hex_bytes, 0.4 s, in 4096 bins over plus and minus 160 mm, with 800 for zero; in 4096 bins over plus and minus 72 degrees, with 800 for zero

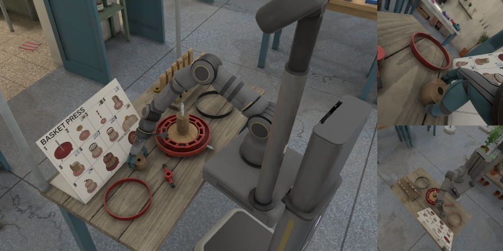R -206 1079 884, 0 100 0, -66 0 -75, 55, tips 13 6 104, 18 75 105, 4 74 105. Base. Camera 1108, 0 70 71, 100 0 0

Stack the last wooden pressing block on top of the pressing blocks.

8008008008008008009748008108077FF7DB8018017C6800800800800
